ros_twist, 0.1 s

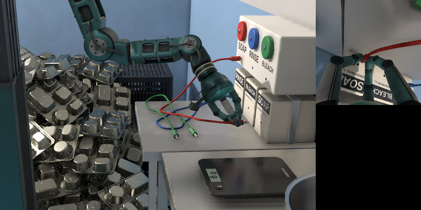R 564 -178 952, 55 -3 -83, 5 100 0, 7, tips 0 -23 151, 4 2 152, -6 3 154. Base. Camera 176 -1273 1414, 14 93 -35, 99 -14 2

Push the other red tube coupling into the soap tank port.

twist: {linear: {x: 0.000, y: 0.000, z: 0.000}, angular: {x: 0.04, y: -0.06, z: 0.09}}
gripper: {position: 0.029}
thumb: {thumb_x: 0.000, thumb_y: 0.000, thumb_z: 0.000}
index: {index_x: 0.000, index_y: 0.000, index_z: 0.000}
middle: {middle_x: 0.000, middle_y: 0.000, middle_z: 0.000}
cmd_vel: {linear: {x: 0.000, y: 0.000}, angular: {z: 0.00}}
